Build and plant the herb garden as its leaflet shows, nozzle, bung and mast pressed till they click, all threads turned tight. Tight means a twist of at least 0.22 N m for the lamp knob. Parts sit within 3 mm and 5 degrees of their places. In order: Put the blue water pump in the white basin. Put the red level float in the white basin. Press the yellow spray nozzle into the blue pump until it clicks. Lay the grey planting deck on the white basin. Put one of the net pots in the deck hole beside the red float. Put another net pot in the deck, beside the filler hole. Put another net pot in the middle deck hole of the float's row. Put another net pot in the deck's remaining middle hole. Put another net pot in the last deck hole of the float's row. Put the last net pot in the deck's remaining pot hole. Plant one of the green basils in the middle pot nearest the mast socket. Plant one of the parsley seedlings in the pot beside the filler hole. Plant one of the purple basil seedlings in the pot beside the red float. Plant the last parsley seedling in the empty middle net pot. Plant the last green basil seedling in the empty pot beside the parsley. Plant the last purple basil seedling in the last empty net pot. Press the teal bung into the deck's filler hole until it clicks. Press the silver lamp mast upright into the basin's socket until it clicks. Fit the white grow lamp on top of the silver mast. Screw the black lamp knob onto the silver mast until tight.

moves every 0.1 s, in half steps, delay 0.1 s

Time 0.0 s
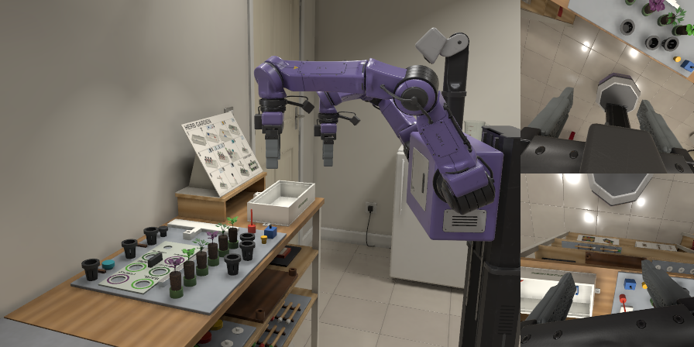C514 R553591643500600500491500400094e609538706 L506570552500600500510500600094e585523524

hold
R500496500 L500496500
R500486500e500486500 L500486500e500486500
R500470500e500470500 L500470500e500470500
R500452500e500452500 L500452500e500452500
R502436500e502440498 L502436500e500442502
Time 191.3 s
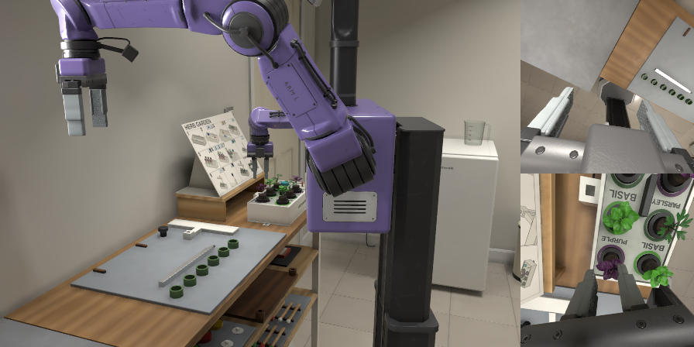C514 R496616686500600502600500494031e574557652 L416536479500600500508500600094e496489453

R421518322466520503500
R421518322466520503500
R419516323468522505500
R419516321468522505500
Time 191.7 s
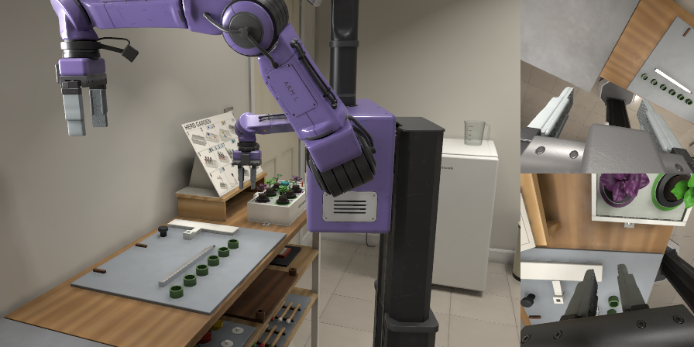C514 R482619656497599485599500483031e567555655 L416536480500600500508500600094e496489453

R419516321468522505500
R419514321469520507500
R419514323470520507500
R420514325473518509500
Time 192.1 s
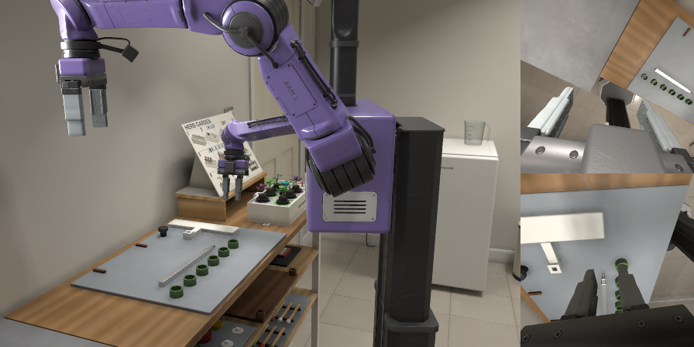C514 R470621630492595471596500472031e556554658 L416536479500600500508500600094e496489453

R418514325475518508500
R418516325475516508500
R418520327479516508500
R422530332481514508500
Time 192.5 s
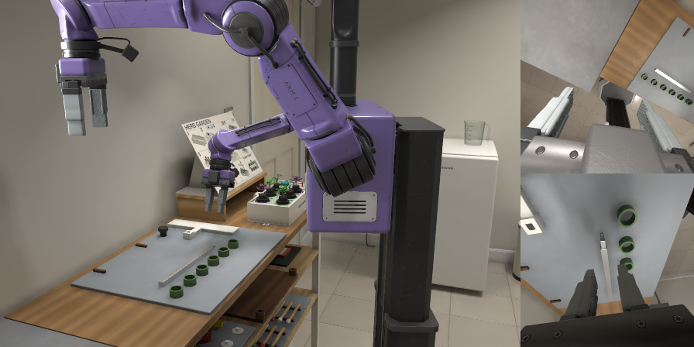C514 R459623608486591461594499465031e545553659 L416536479500600500508500600094e496489453

R430558350485512507500
R442586373486510505500
R462600413490506505500
R479594450
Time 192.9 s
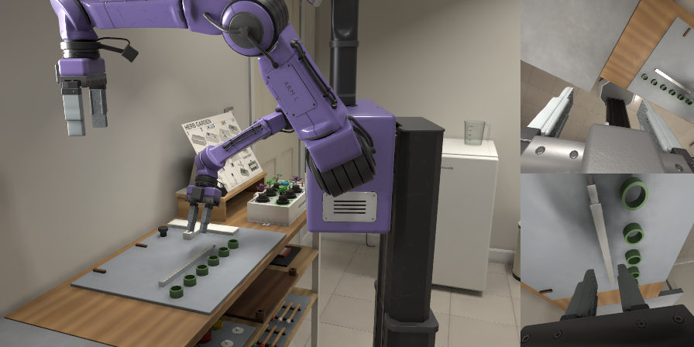C514 R448633584481587455591499459031e520552655 L416537479500600500508500600094e496489453

R492568479
hold
hold
R502506500
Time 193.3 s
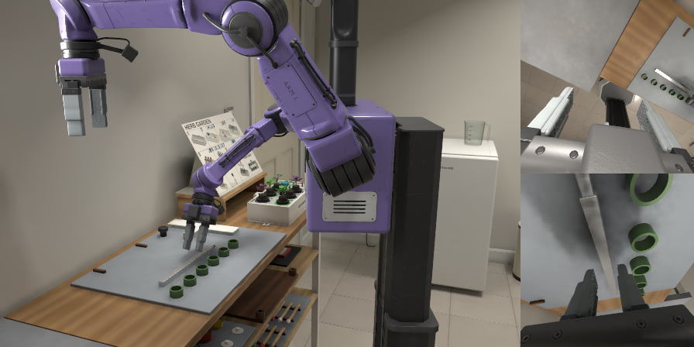C514 R447642582480587454591499459031e515554653 L416536480500600500508500600094e496489453

hold
hold
R500508500
R500516500
R500532500
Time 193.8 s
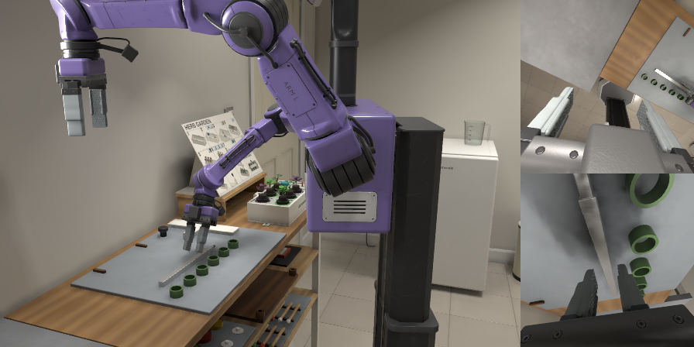C514 R447642582480586454591499459031e515555653 L416537479500600500508500600094e496489453

R500542500
R500544502
R500536500
R500524502
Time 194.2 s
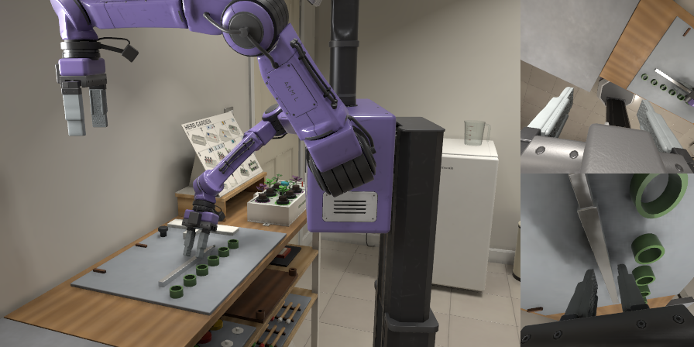C514 R447648582480586454591499459031e513556652 L416537479500600500508500600094e496489453

hold
hold
R500500500500500500469
hold
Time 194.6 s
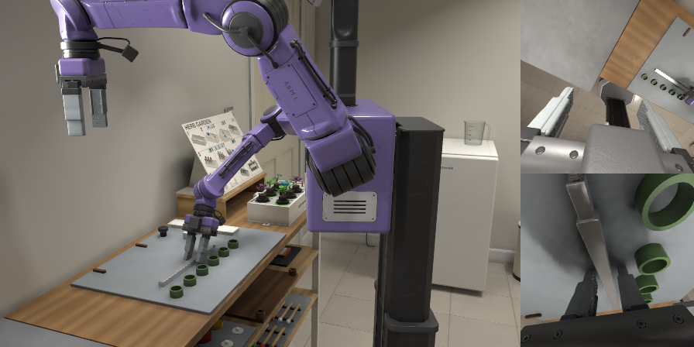C514 R447650582480586454591500459030e512557652 L416536479500600500508500600094e496489453

hold
hold
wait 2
R501478508e515498507
R504456522504502500500e532488515
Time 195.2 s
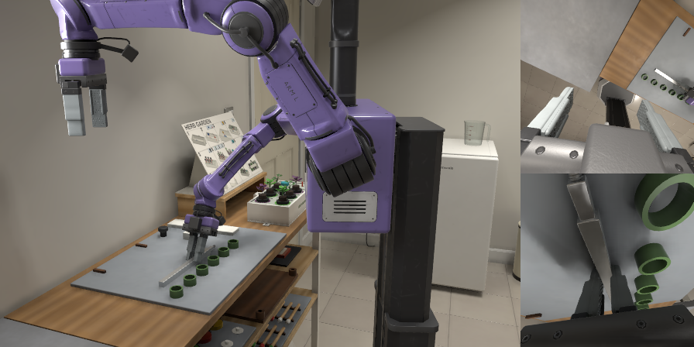C514 R447650582480587454591499459015e512557652 L416537479500600500508500600094e496489453

R514434561510504497500e565480528
R523424602516506495500
R535426637523506492500
R543432661529506489500
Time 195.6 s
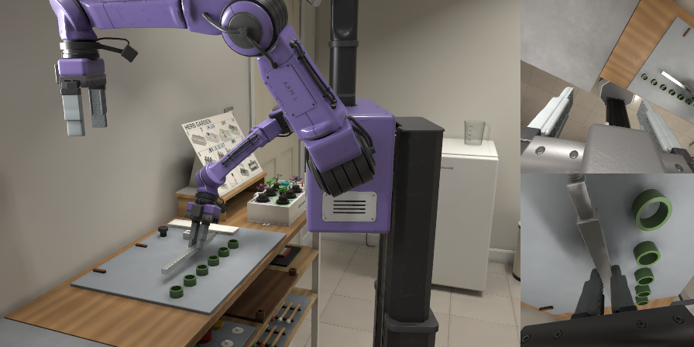C514 R449640594480590460590501457015e524554656 L416537479500600500508500600094e496489453

R548440670535506487500
R552444674539506484500
R554446676543508484500
R558446677547508482500
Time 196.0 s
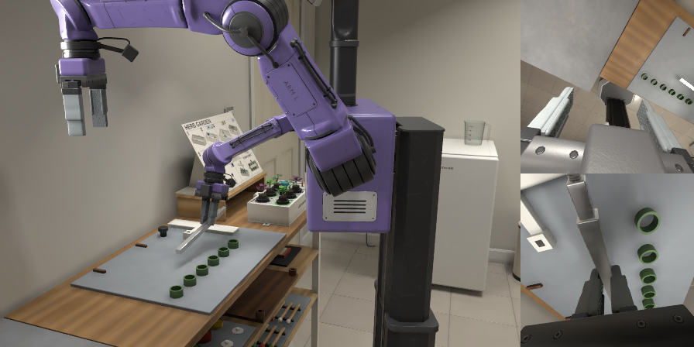C514 R456631619485596478589503454015e540552659 L416537480500600500508500600094e496489453

R563446679549508481500
R565444679552506481500
R569442678552506481500
R570440676554506481500
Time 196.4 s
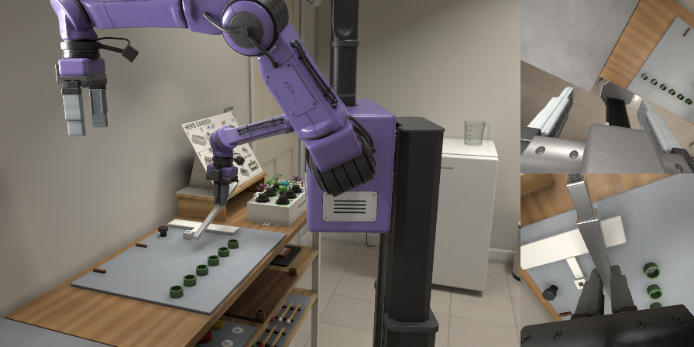C514 R466623645494600503588507452015e551554659 L416536480500600500508500600094e496489453

R574440676555506483500e556502493
R578438674555506483500e553504489
R582438673555504483500e553502489
R584436671555504483500
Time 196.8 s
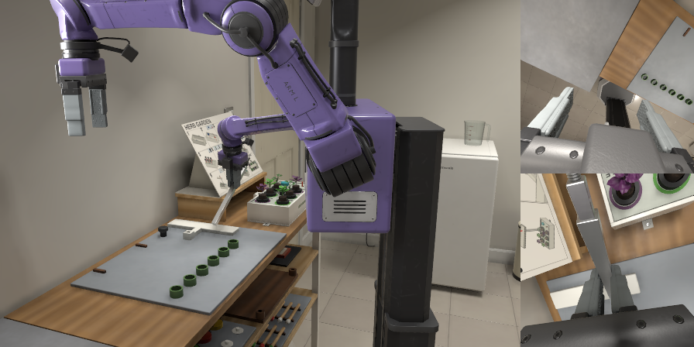C514 R477614671503595530587513453015e559555657 L416536480500600500508500600094e496489453

R586436669553504483500
R588434667551502485500
R591434664547502488500
R593436660545502490500
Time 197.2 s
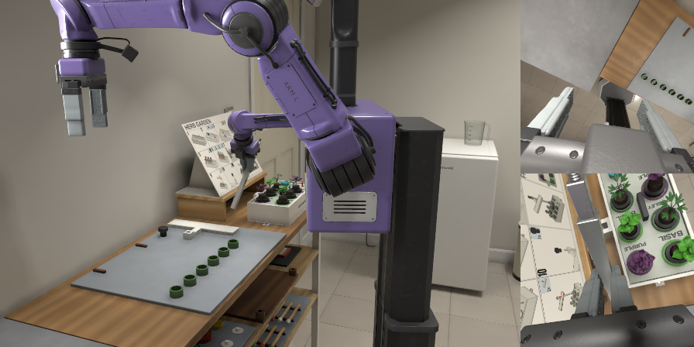C514 R490605696510584553588518455015e567556655 L416537480500600500508500600094e496489453

R597444658541502490500
R596458650535502493500
R580486623528500493500
R560510589520500496500
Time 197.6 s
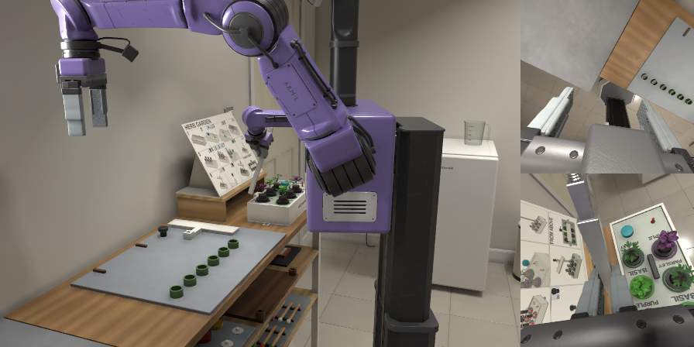C514 R504598719514572568588522458015e574557652 L416536480500600500508500600094e496489453

R535518551
R518516524
R507506509
hold
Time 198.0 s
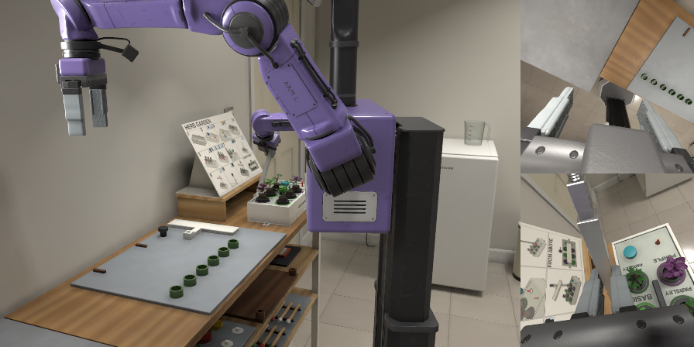C514 R508601725515569571588523459015e576558651 L416536480500600500508500600094e496489453

hold
hold
R500506500
R500514502
hold
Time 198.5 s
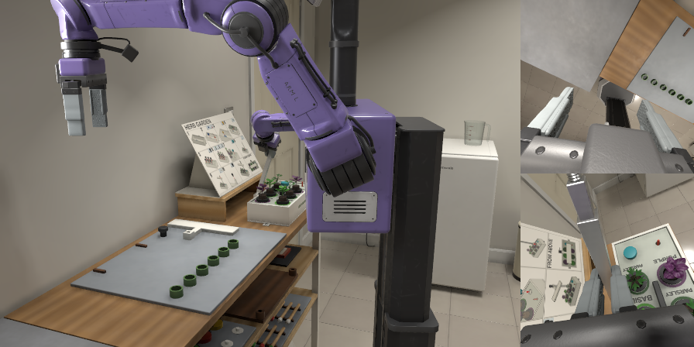C514 R508601725515569571588523459015e576558651 L416536480500600500508500600094e496489453

R502510502
R506504501
R510502503
R514502505
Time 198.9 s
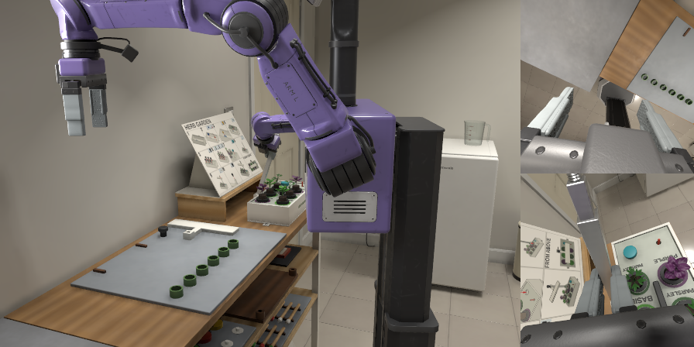C514 R508602726514569571588524459015e576558651 L416537479500600500508500600094e496489453

R514502505
R510502503502500498500
R504502502503500494500
R491500495507500485500
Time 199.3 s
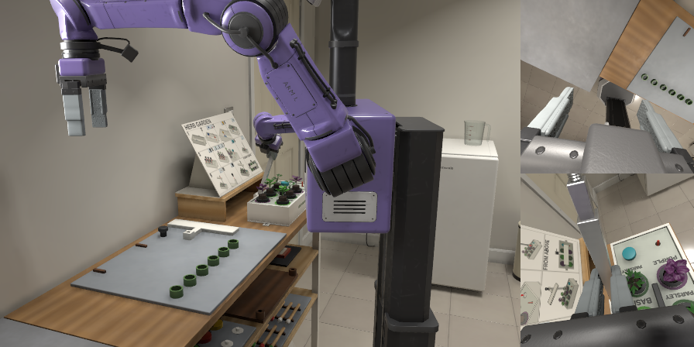C514 R510603726514569572588525460015e577558650 L416537479500600500508500600094e496489453

R479498490510500477500
R463498485513500467500
R450498480514500459500
R442502477516500454500
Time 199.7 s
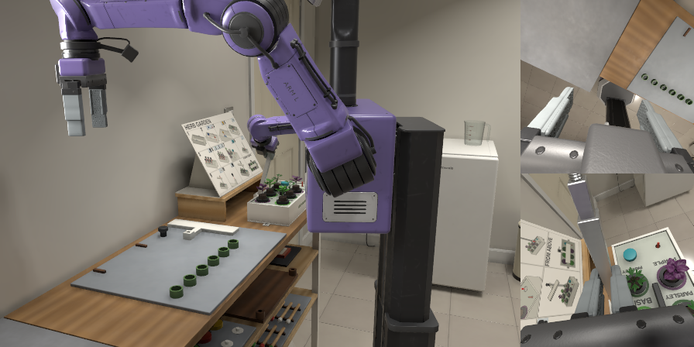C514 R506602724520563575590518461015e574557652 L416537479500600500508500600094e496489453

R439504475516500456500
R454504480513500467500
R471502487
hold
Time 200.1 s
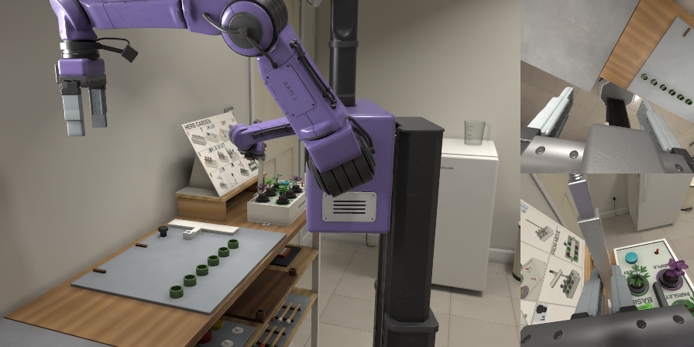C514 R497603721533551579592500461015e558554657 L416537480500600500508500600094e496489453

hold
hold
hold
R500500498498500500500
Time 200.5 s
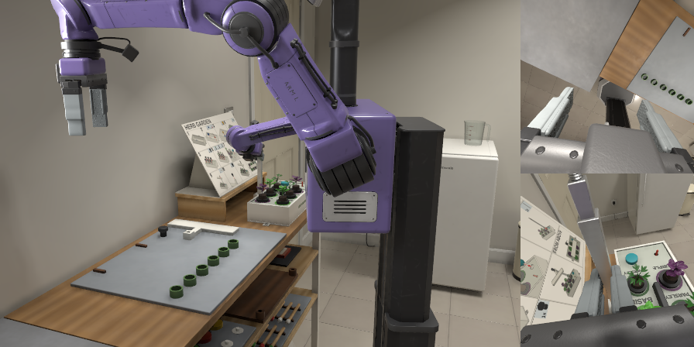C514 R497603721534550580592500461015e557554658 L416536480500600500508500600094e496489453

hold
R500502498
R500506498
R500512498
R500514498
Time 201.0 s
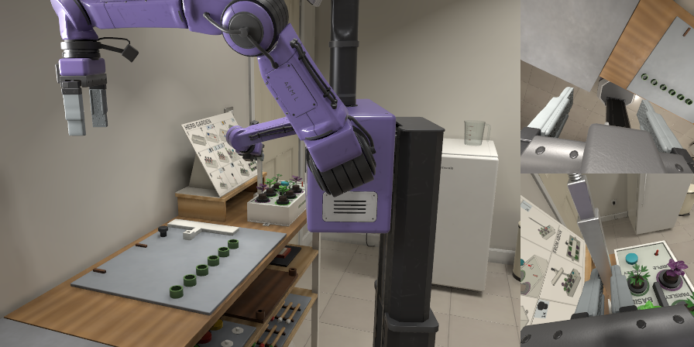C514 R497603721534550580592500461015e557554658 L416536480500600500508500600094e496489453

R500516496
R500516496
R500516496
R500516498
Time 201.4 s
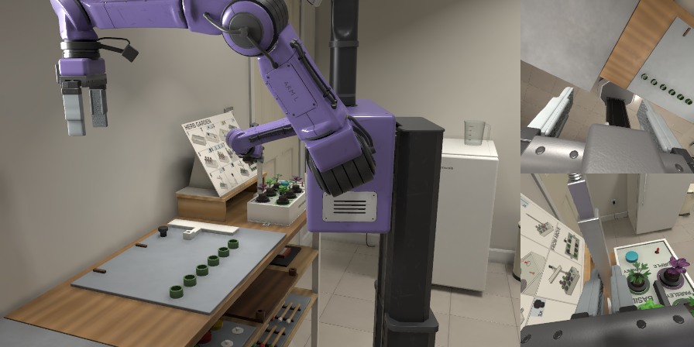C514 R497605721534550580592500461015e556554658 L416536480500600500508500600094e496489453

R500516498
R500516498
R500516498
R500516498
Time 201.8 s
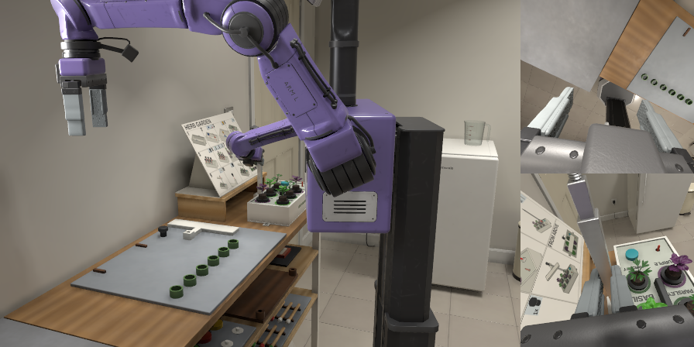C514 R497608721534550580592500461015e556554658 L416536480500600500508500600094e496489453

R500516498
R500516498
R500516496
R500516496
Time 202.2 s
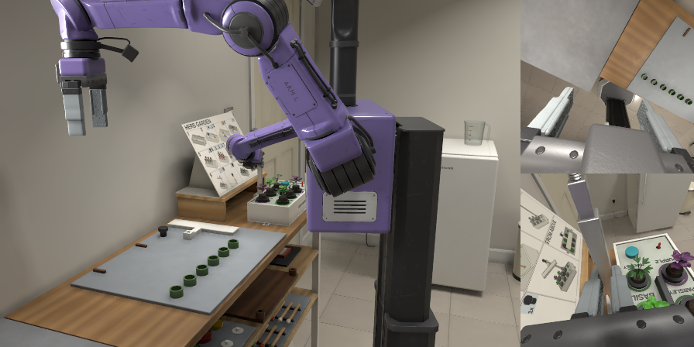C514 R497610721534550580592500461015e555554658 L416536480500600500508500600094e496489453

R500516498
R500520498
R500524500
R500530502
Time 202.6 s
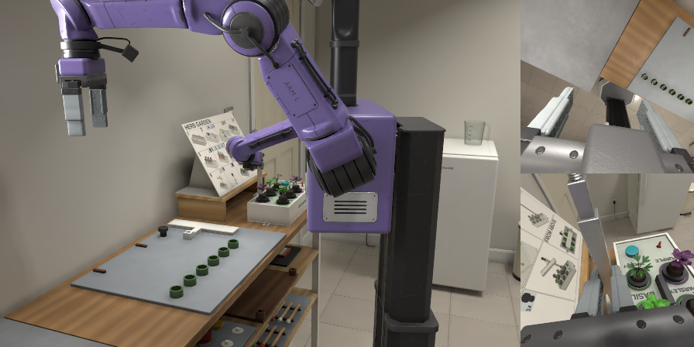C514 R497611720534548581592501461015e554554658 L417536479500600500508500600094e496489453

R500534502
R500504502498500500500
R500506502496500500500
hold
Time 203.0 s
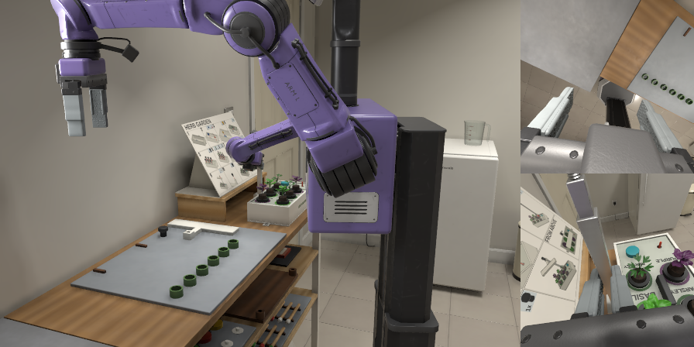C514 R497611721534548581592500462015e553554658 L417537478500600500508500600094e496489453

hold
hold
hold
R500504498494500503500
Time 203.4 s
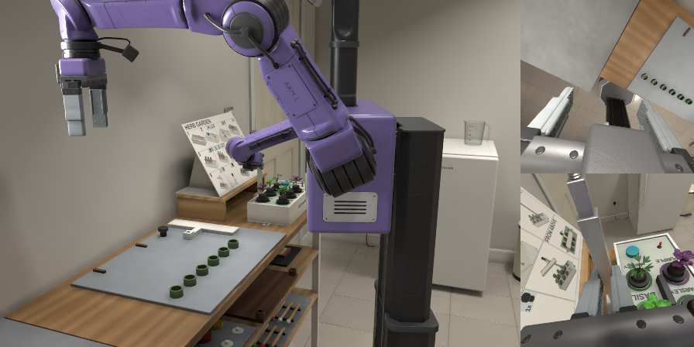C514 R497611721534548581592500461015e554554658 L416536479500600500508500600094e496489453

R500502498
hold
hold
hold
R500502498494500501516
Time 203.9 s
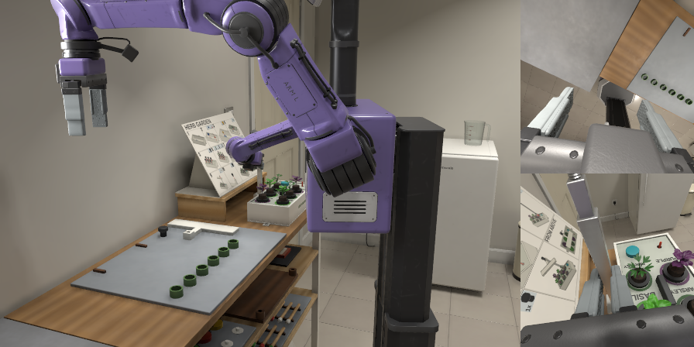C514 R497611721534548581592500462015e554554658 L416536479500600500508500600094e496489453

hold
hold
hold
hold
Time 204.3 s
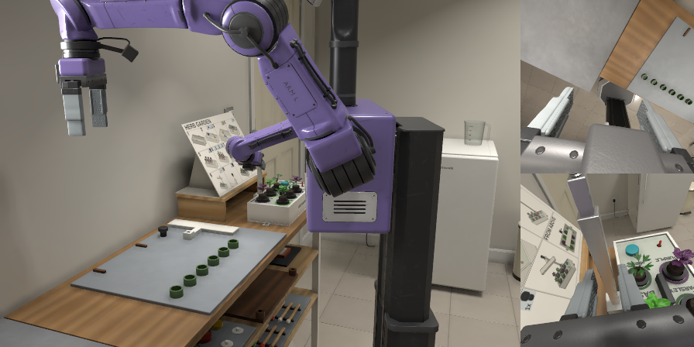C514 R497612721533550580592499462031e555554658 L416536479500600500508500600094e496489453

hold
R494488482
R485476463
R471462428496500502500
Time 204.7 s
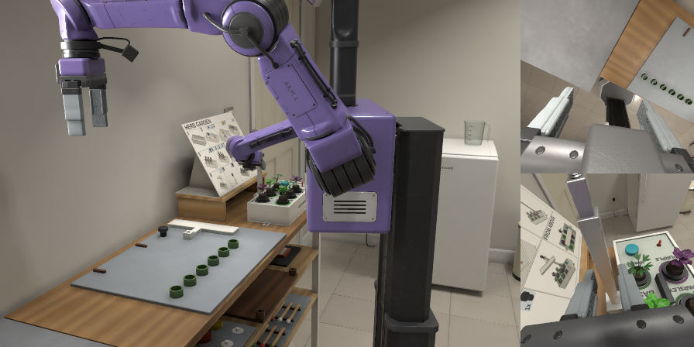C514 R496611720533551579592499462031e555554658 L416536480500600500508500600094e496489453

R461458399490500505500
R450480372479500510500
R440512355467502513509
R432544348453502518500
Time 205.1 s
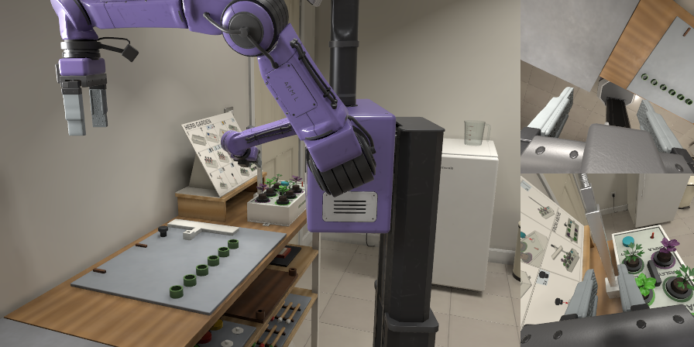C514 R491606705531556577592500462031e554554658 L416536479500600500508500600094e496489453

R421564345444502521500
R414574347436500524500
R406576348432500526500
R398576353430500529500
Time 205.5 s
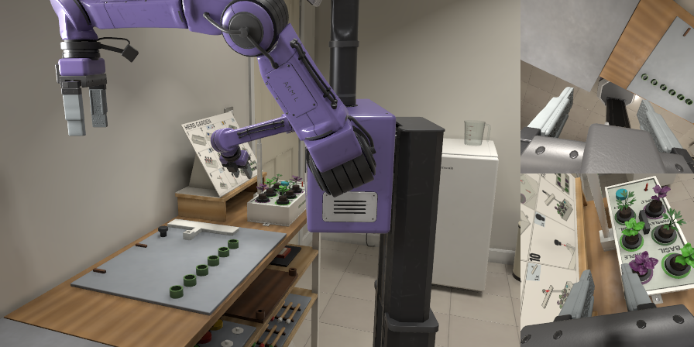C514 R479615683524578558592500462040e546553659 L416536480500600500508500600094e496489453

R390574355430502529500
R383572362432502528500
R376570371436500528500
R373572381442500525500
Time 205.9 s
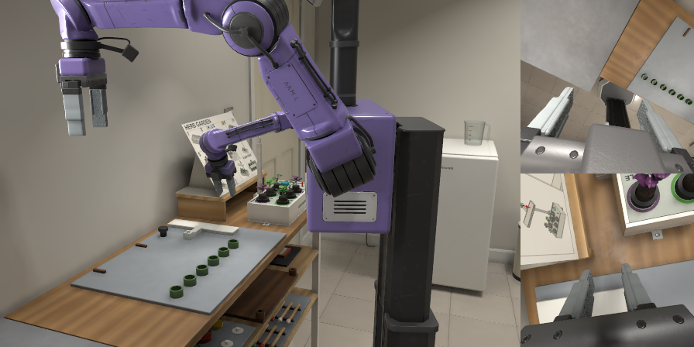C514 R463626662512595527592499461040e534551658 L416536479500600500508500600094e496489453

R376574395452500523500
R398572417465500517500e413514476
R424566443477500512500e432520478
R455546466
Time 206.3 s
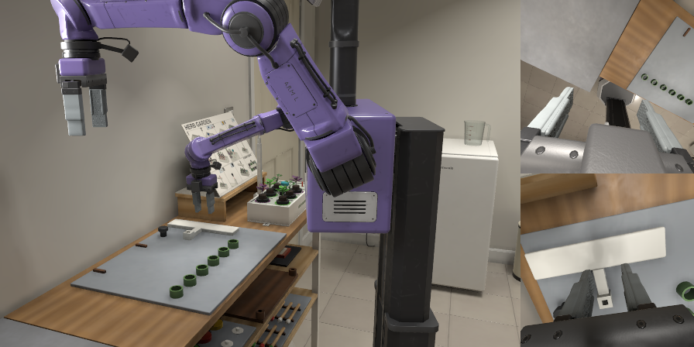C514 R447636648503600506592499461040e523551656 L416537479500600500508500600094e496489453

hold
hold
R498504498
hold
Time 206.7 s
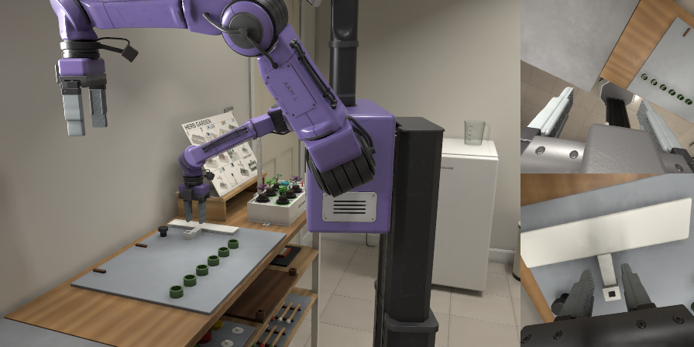C514 R441641644500600500592500461040e518554654 L416536480500600500508500600094e496489453

hold
R500510500
R500520500
R500538500
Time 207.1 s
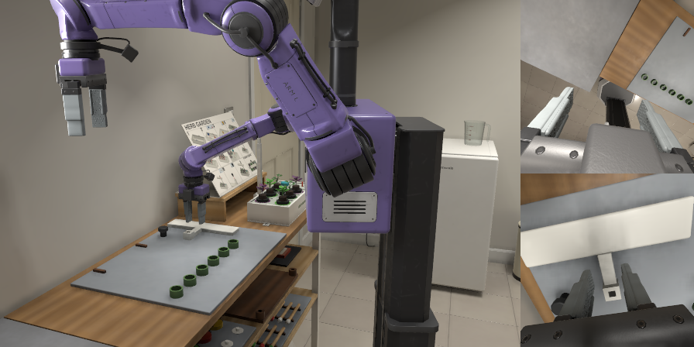C514 R441643644500600500592500461040e518554654 L416537479500600500508500600094e496489453

R498550500500498500500
R500552500
R500544500
R500528500
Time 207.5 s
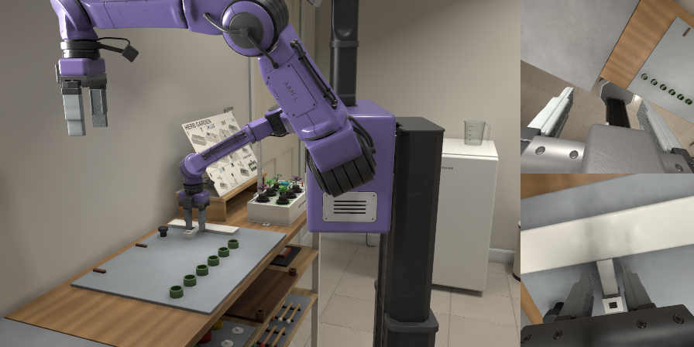C514 R441650644500600500592500462040e515556653 L416537479500600500508500600094e496489453

hold
hold
R500500500500500500460
R500500500
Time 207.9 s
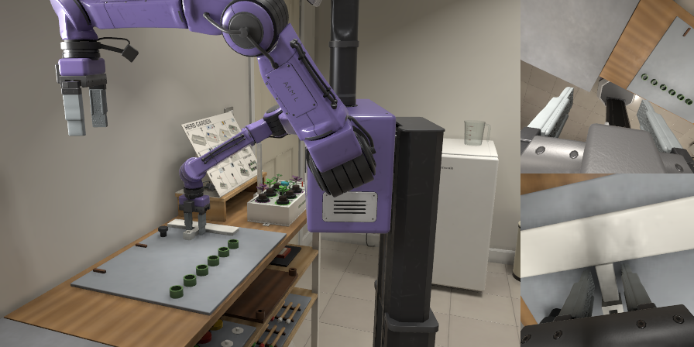C514 R441652644500600500592500462028e514556653 L416536479500600500508500600094e496489453

hold
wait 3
R500478500
R500450500
R500406500
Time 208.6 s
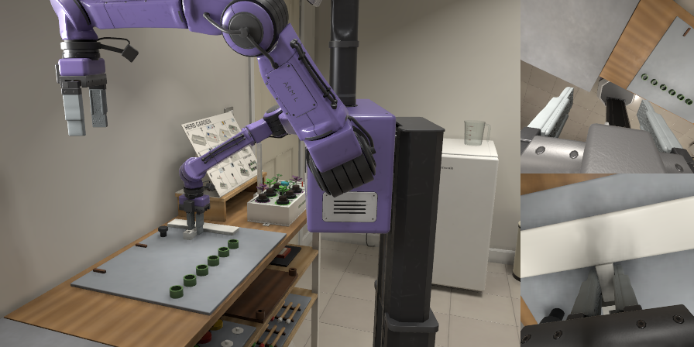C514 R441650644500600500592500462021e515556653 L416537480500600500508500600094e496489453

R500370500
R500342500e544464518
R502330500e541468514
R502324500
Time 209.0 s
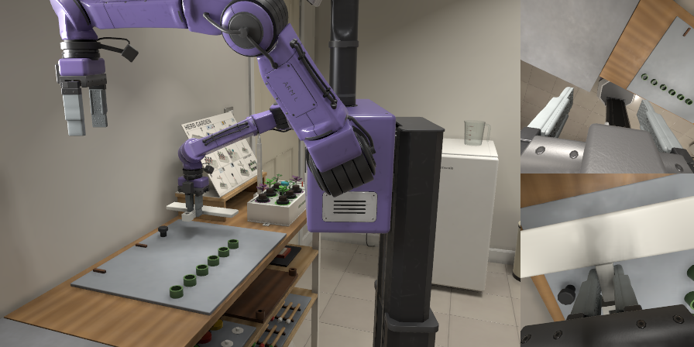C514 R441632644499600500592500462021e519551655 L416536479500600500508500600094e496489453

R506326501500500500500
R532334503500506500500
R565350504500512500500
R606376512500524498500
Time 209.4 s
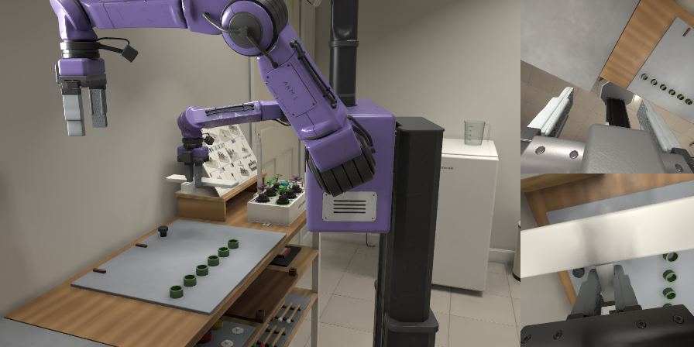C514 R444604644499600500591501460021e528546657 L416537479500600500508500600094e496489453

R634404520500534498500
R654430532500548498500
R660448541500558498500
R660456556500570496500e639556485
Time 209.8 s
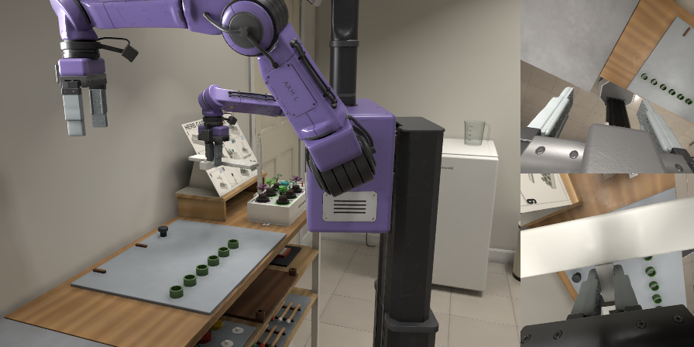C514 R465591648498600500581501441021e547552659 L416536480500600500508500600094e496489453

R655460568500576496500e636542475
R644460583500584496500e620528469
R633462596500586496500e604512468
R617460610500588498500
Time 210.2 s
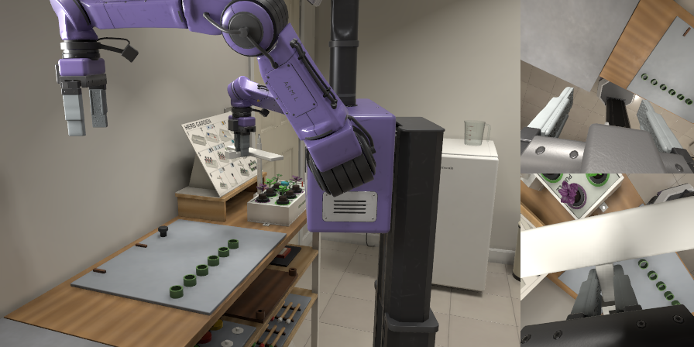C514 R484586657499600500556500417021e563557656 L416537479500600500508500600094e496489453

R604462621500590498500
R589460636502588498500
R576460648502586498500e523464492
R561462659502580498500e496460504
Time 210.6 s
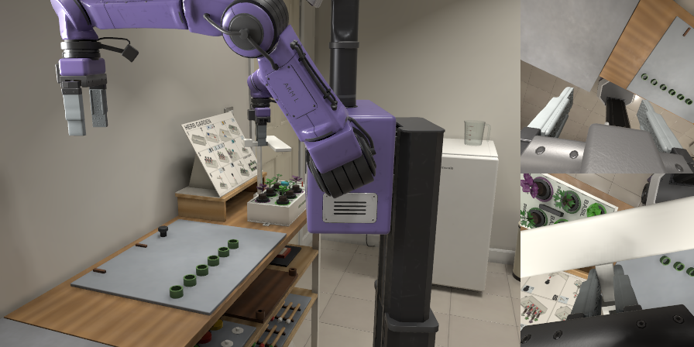C514 R501579677499600499508500400021e575556652 L416536480500600500508500600094e496490453

R545464667502574498500e469464515
R532470670502564498500
R519480665502552500500
R511498640502540500500
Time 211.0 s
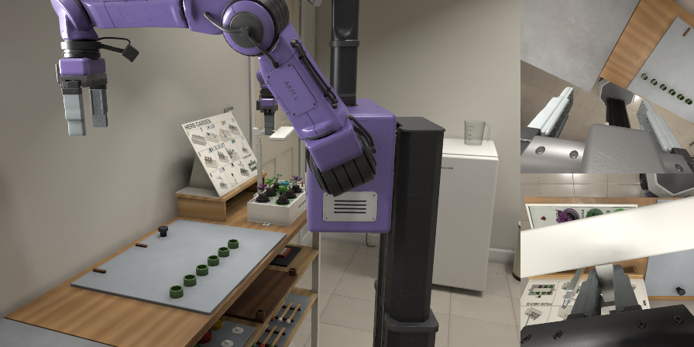C514 R507575699500600499476499403021e571551653 L416536479500600500508500600094e496489453

R504512606502526500500
R502514564
hold
R501504512
